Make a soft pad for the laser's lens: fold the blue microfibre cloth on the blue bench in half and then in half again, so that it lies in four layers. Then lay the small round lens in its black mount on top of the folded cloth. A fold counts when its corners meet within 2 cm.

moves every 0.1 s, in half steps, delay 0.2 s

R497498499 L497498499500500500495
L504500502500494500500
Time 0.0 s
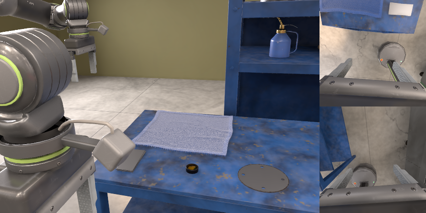C520 R469564314500600500471500404110e401535326 L435554487500600500470500405110e394506548

L514506507500484500486
R496500498 L529512511500472500500
L543516514500460500474
L553520517502452499500
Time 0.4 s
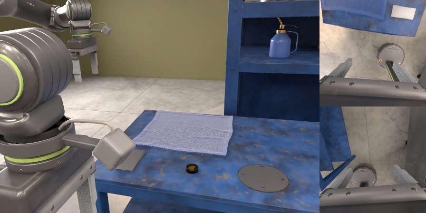C520 R469564314500600500471500404110e401535326 L437555488500600500479500402109e394507547

L558522519502448499485
L558522519499446498500
L559522520499446498489
L559524520502446499500
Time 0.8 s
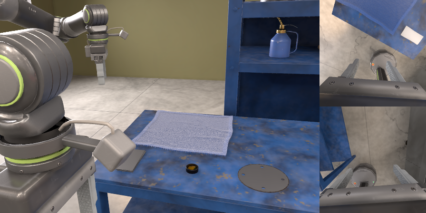C520 R469564314500600500471500404110e401535326 L450560492499600500516500401073e397518542

L561524519502446499489
L561522519502446499500
L561522519502446499489
L561524519501446497500
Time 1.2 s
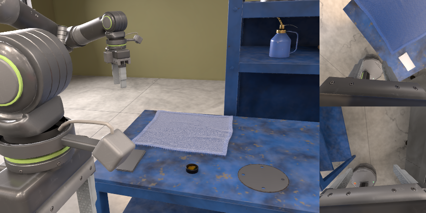C520 R469564314500600500471500404110e401535326 L464566497500600500555500416051e402527535

L561522519501446497491
L556520518502450499500
L550518517502454499496
L541514514501462497500
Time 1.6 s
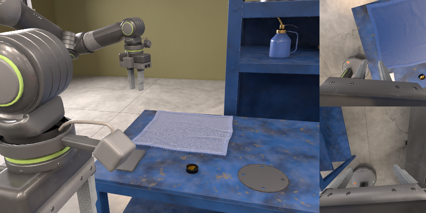C520 R469564314500600500471500404110e401535326 L478571502500600500584500446030e410532527

L530510509501472497500
L515504504502484499500
L504498502
hold
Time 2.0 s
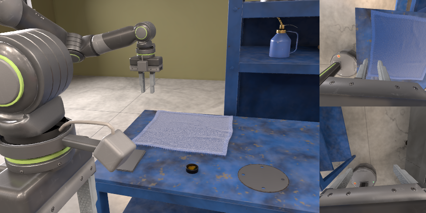C520 R469564314500600500471500404110e401535326 L487575504500600500595500469026e416533522

L497498499499500498500
hold
R497498499
R497502499 L496502498
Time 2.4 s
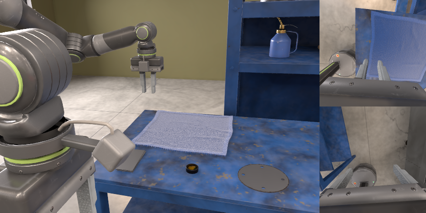C520 R469564314500600500471500404110e401535326 L488575505500600500596500471026e417533521

R497516499e506512501 L496514498e507520493
R496534498e504530499 L496532498e507538493
R497546499e503540501 L497544499e506546491
R497548499e504540502 L499546498e505546489
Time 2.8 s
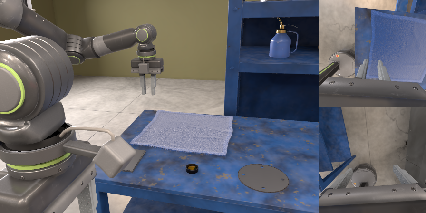C520 R469567314500600500471500404110e401536326 L487578505500600500596500471026e416535521

R497546499e503538501 L497546499e505546489
R496540498e504536499 L496540498e506544491
R496536498e504536499 L496536498e507542493
R497532499e504534499 L497530499e508540494
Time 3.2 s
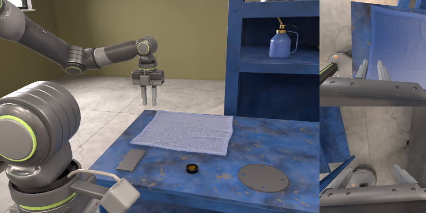C520 R469578314500600500470500404110e401546326 L488589505500600500596500471026e416545521

R497522499e507528500 L497520499e509532496
hold
hold
hold
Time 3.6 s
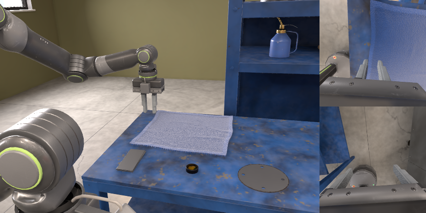C520 R469584314500600500471500404110e401555326 L488595505500600500596500471026e417553521

hold
hold
L497518499
L496536501
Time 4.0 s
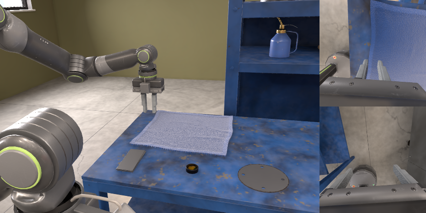C520 R469584314500600500471500404110e401555326 L487595505500600500596500471026e417553521

L494548502
L494552499
L496546498
L496534498
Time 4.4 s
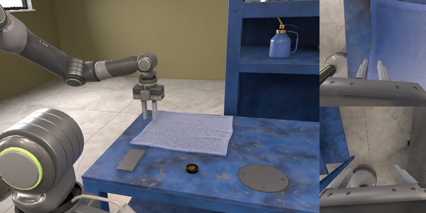C520 R469584314500600500471500404110e401555326 L487604505500600500596500471026e415556519

L496518501
hold
L497508499501500502490
hold
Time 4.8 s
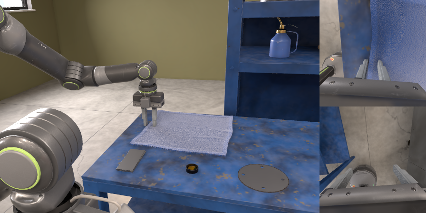C520 R469584314500600500471500404110e401555326 L487609505501600500596499470026e414559517

hold
hold
hold
hold
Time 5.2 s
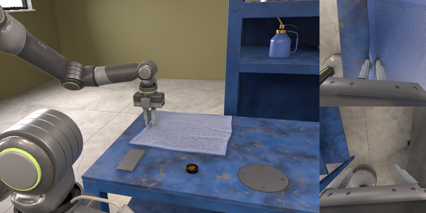C520 R469584314500600500471500404110e401555326 L487609505501600500595499470016e415559517

L494508502499500503493
hold
L493508500499500503497
hold
hold
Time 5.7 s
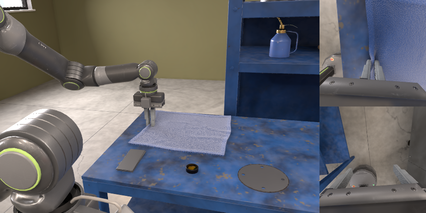C520 R469584313500600500470500404110e401555326 L488609505501600500595499470006e415559517

hold
hold
L494508502501500502490
hold
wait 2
